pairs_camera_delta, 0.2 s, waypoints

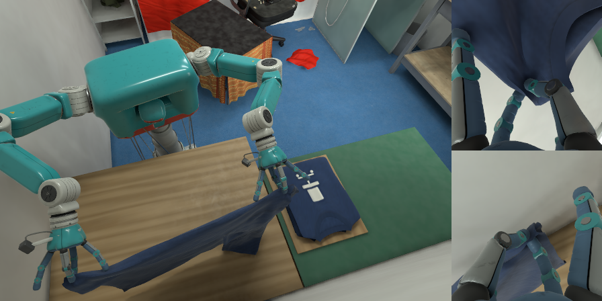R -383 314 634, 17 98 -4, -30 9 95, 0, tips 0 -4 123, 75 0 122, 0 9 123, -76 0 121. L 166 113 745, 34 94 -1, -17 7 98, 0, tips 0 5 122, 85 0 118, 0 -9 124, -85 0 118. Base. Camera 1132, 0 -50 -86

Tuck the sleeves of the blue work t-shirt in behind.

R: position x=-8 y=-4 z=+49 rotation rx=+3.4 ry=-1.8 rz=+1.0 thumb thumb_x=+0 thumb_y=+31 thumb_z=-28 index index_x=+0 index_y=+0 index_z=+0 middle middle_x=+0 middle_y=-41 middle_z=-43 ring ring_x=+1 ring_y=+0 ring_z=+0 | L: position x=-13 y=-15 z=+53 rotation rx=+2.8 ry=-1.9 rz=+0.0 grip=-1 thumb thumb_x=+0 thumb_y=-30 thumb_z=-26 index index_x=+0 index_y=+0 index_z=+0 middle middle_x=+0 middle_y=+41 middle_z=-44 ring ring_x=+0 ring_y=+0 ring_z=+0 | base forward=+0 left=+0 turn_left=+0.0
